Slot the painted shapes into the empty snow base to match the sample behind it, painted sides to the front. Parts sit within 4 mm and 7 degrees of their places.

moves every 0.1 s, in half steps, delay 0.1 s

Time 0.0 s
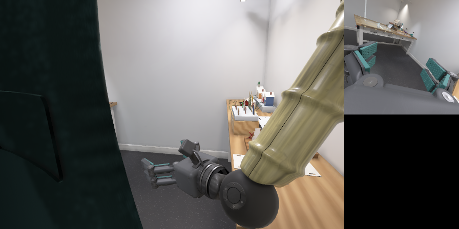C516 R494559355440511579578491561112e589449313

hold
B500500503
B501500509
B503500519
B504500529
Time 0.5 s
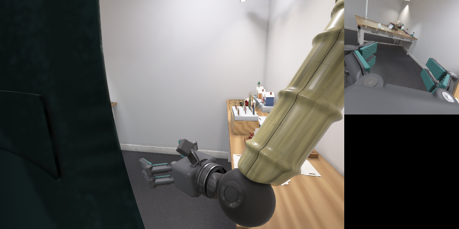C516 R490559356437511577577491563112e587449317

R497500502 B505500538
B506500547
R497500500 B507500555
B508500561
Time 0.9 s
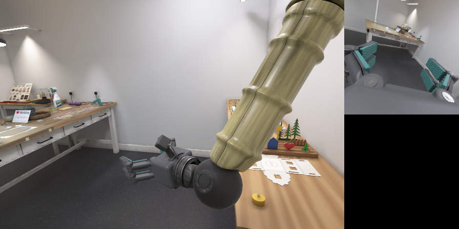C516 R473559362427511568567491573112e574449336

B509501567
R498500501 B509501573
B510501576
B511501579
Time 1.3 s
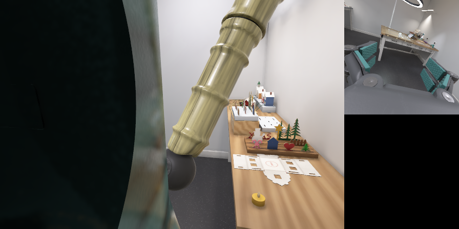C516 R448559365416511553553491585112e557449355

B511501581
B510501582
B510501581
B510501578
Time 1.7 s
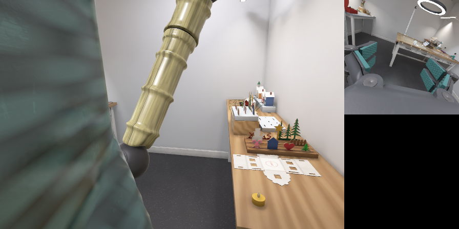C516 R412559361405511528527491596112e515449383

R499500498 B510501575
B510501571
B509501566
B508501560
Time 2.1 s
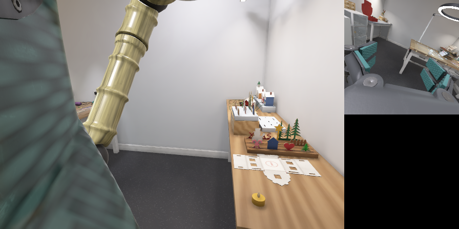C516 R385559352401511507506491599112e481449395

R502498499 B507501553
B506501545
B504500536
B503500527
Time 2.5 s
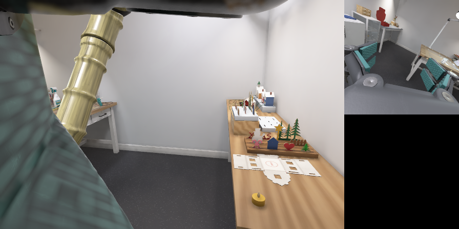C516 R371559343401511494493491599112e462449399

B502500518
R503500500 B501500509
B502500502
B504500499
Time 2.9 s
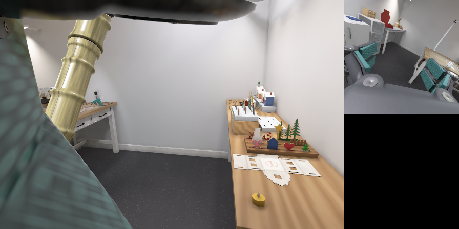C516 R366559340401511490489491599112e453449399

B507500498
R498500501 B510500497
B513500495
B516500494
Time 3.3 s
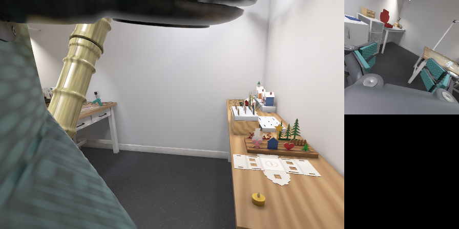C516 R365559344401511491489491599112e452449402

B519500494
B522500493
B526500492
B529500492
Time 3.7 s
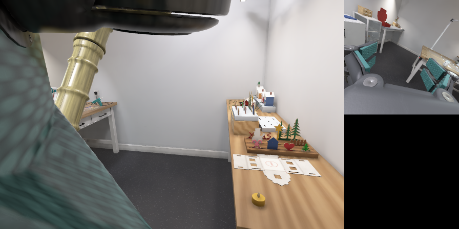C516 R363559355401511492491491599112e450449412

B531500491
B534500490
B537500489
B540500489
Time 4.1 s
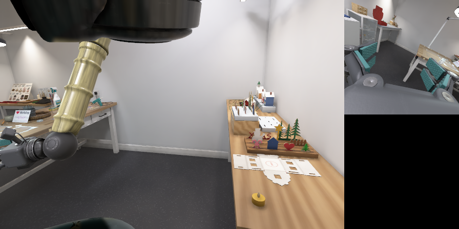C516 R360559368401511495494491599112e449449422

B542500488
B545500487
B548499487
B550499486
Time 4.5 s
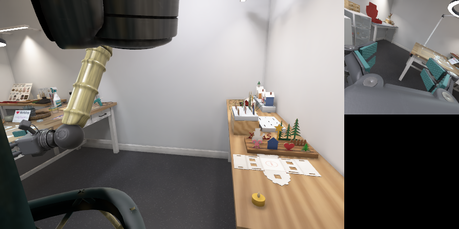C516 R356559389401511498497491600112e447449438

B552499487
B554499486
B556499485
B558499485
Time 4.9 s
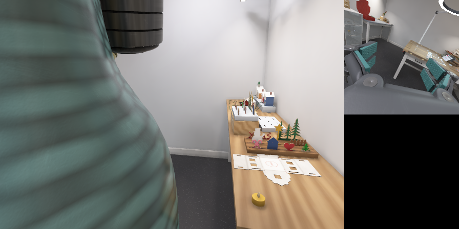C516 R353559417401511503502491600112e446449465

B560499485
B562499484
B563499484
B564499484
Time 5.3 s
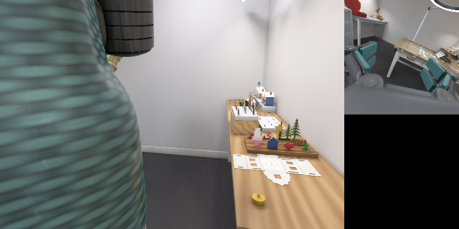C516 R350559443401511507506491599112e446449483

B566499483
B568499482
B568499482
B569499482
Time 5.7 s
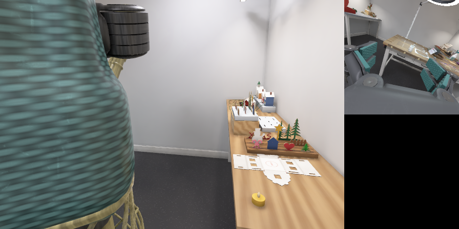C516 R349559479401511513512491599112e447449516

B570499482
B571499482
B571499481
B572499481
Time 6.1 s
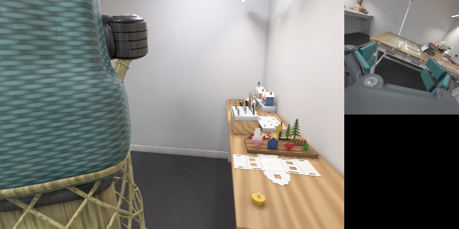C516 R349559508402511518517491598112e448449537

B572499481
B572498481
B572498481
B572499483
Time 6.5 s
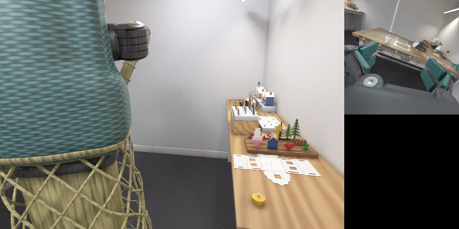C516 R352559543403511524523491597112e453449566

B571499483
B571499481
B571498481
B570498482
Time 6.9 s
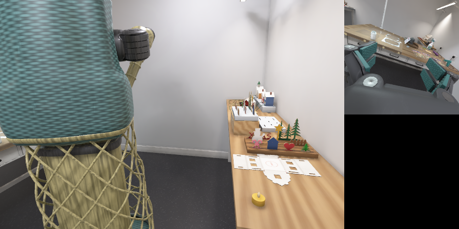C516 R356559576405511529528491596112e458449594

B568499484
B567499484
B567499482
B566499483
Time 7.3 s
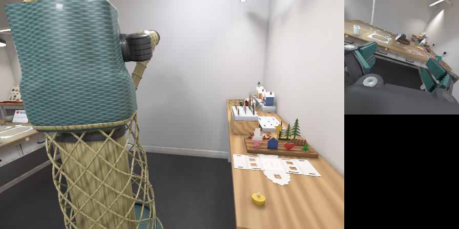C516 R362559608407511534533491594112e464449621

B564499484
B562499484
B561499484
B559499485
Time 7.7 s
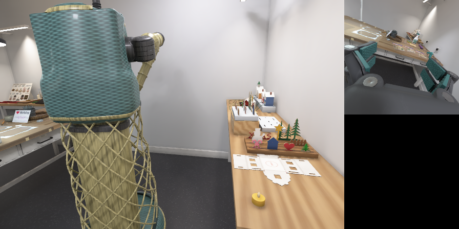C516 R370559642409511539538491592112e474449651

B557499485
B555499486
B553499487
B551499487
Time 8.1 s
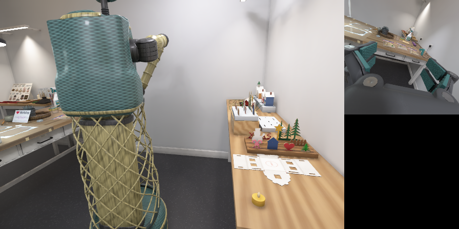C516 R377559667410511543542491590112e482449672

B549499488
B546499489
B543499489
B541499490
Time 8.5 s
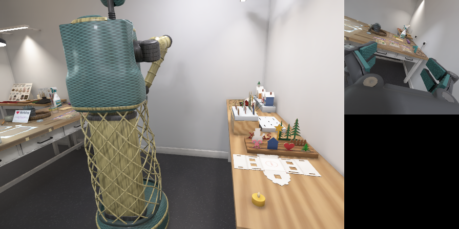C516 R384559686412511546545491589112e488449686

B539499491
B536499492
B533500493
B530500494
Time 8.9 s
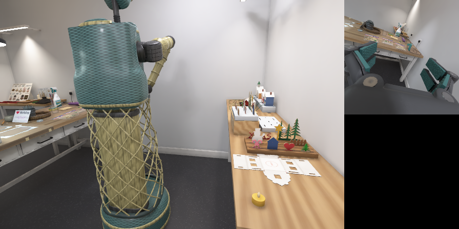C516 R390559703413511549548491587112e494449700

B527500493
B524500493
B521500494
B518500495
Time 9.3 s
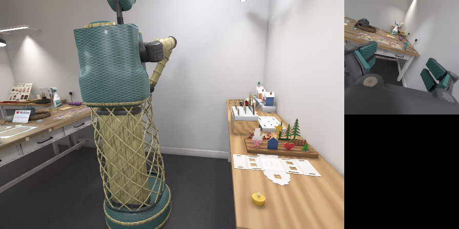C516 R395559714414511550550491586112e499449710

B515500495
B511500496
B508500497
B506500498
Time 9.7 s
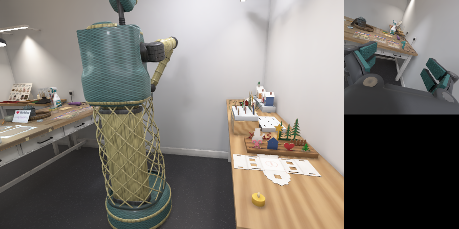C516 R397559720415511551551491586112e502449716

B503500498
B502500495
B506500487
B511499478
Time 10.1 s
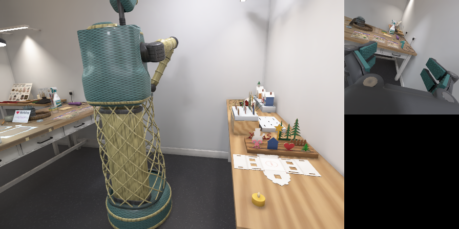C516 R399559722415511552552491585112e503449717

R504502502 B515499470
B519499462
B524499454
R500498500 B528498447
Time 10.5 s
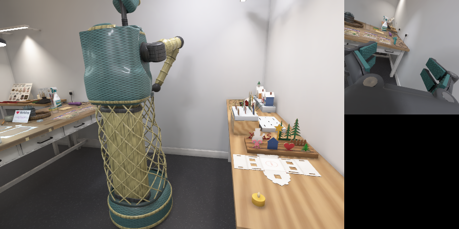C516 R418559731423511562562491578112e521449713

B532498441
R503500500 B535498436
B537497430
R502500499 B538497425
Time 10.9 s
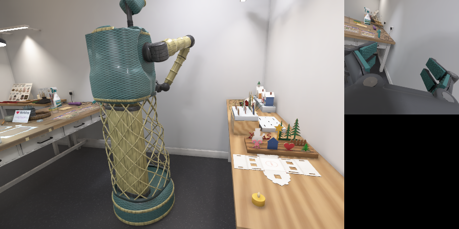C516 R451559742437511577576491564112e549449703

B540497423
B541497421
B542496419
B542496419
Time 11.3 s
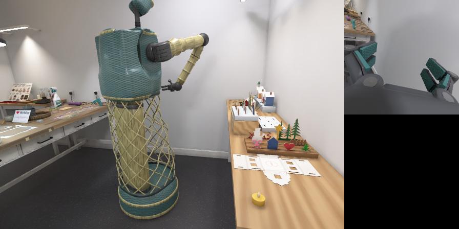C516 R487559745454511588588491547112e571449690

B541497422
B539497425
B538497427
B535497431
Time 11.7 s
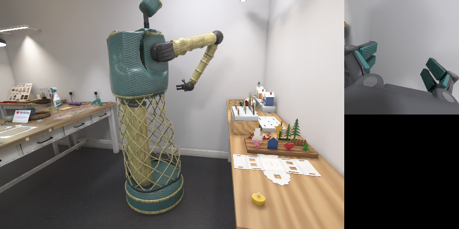C516 R529559740476511597596491525112e597449666

B532497437
B529498445
B526498453
R497500502 B522498460
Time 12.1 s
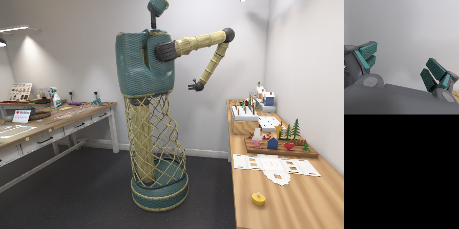C516 R559559729494511599599491507112e613449642

B517499468
R497498502 B512499477
B508499484
hold
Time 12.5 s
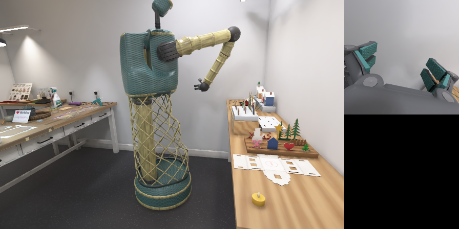C516 R573559722504511599600491497112e619449629

R498500501
hold
hold
hold
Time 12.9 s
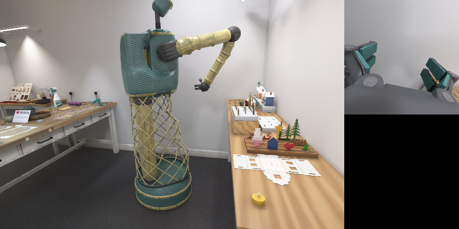C516 R573559722504511599600491497112e620449628

hold
hold
hold
Re505508486 B500500500
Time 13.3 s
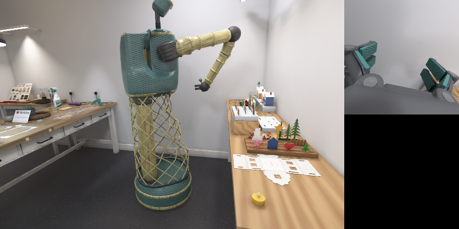C516 R574559722504511599600491497112e620449628

Re514522459
Re521538434
Re520546427
Re517546430
